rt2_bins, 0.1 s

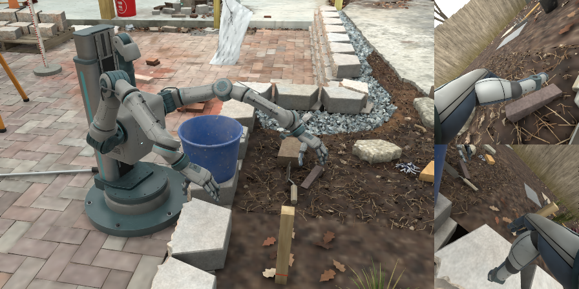R 584 -246 454, 0 0 -100, 92 40 0, 93, tips 15 -10 122, 21 103 119, 4 105 123, -13 105 119, -28 102 98. L 790 336 324, 22 0 -98, -97 6 -22, 50, tips 98 -28 91, 21 -92 122, 4 -94 123, -12 -94 120, -29 -94 102. Camera 1187 -1079 1273, -46 72 -52, 85 53 -2

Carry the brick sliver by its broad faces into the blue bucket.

0 128 128 128 128 128 128 0 128 128 128 128 128 128 128 128 128 128 128 128 128 128 128 131 128 125 128 127 127 58 110 130 130 128 128 128 128 129 128 128 129 128 128 130 129
